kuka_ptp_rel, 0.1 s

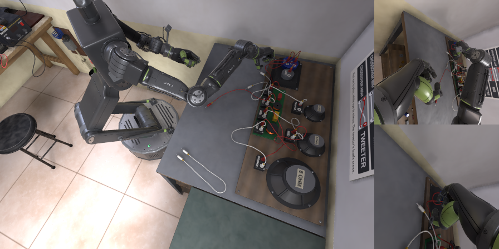R joints 50 40 -32 75 32 -59 -8, 670 -396 66, 27 -38 -88, 94 30 16, 12, tips 18 28 106, 18 66 108, 6 44 74, -10 40 66, -21 39 60. L joints 35 -4 -72 115 -7 -74 153, 359 -242 132, 20 -97 -11, -83 -23 51, 4, tips 17 -33 107, 18 -61 108, 7 -43 74, -10 -40 66, -21 -40 59. Torso joints 302. Base. Camera 21 -845 807, 16 44 -88, 86 -50 -9

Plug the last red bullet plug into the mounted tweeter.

R: PTP_REL {A1 -0.66, A2 -0.39, A3 -0.09, A4 -1.35, A5 -0.27, A6 1.68, A7 -0.32}
R: GRIP(11.8)
L: GRIP(3.8)
